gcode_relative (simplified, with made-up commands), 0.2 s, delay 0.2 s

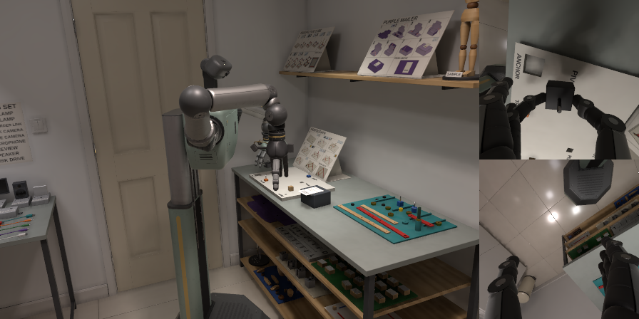R 377 -346 351, 0 -1 -100, 0 100 -1, 126, tips 0 -75 145, 23 74 147, 0 74 147, -23 74 147. L 192 716 101, -1 0 -100, 73 68 -1, 38, tips 0 29 144, 23 -79 144, 0 -26 146, -23 -78 145. Base. Camera 529 -1657 800, -21 94 -27, 98 20 -5

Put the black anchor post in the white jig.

T2 G91 G1 X-22.8 Y-5.7 Z-12.5 A-0.2 B0.1 C-3.3 S22.8
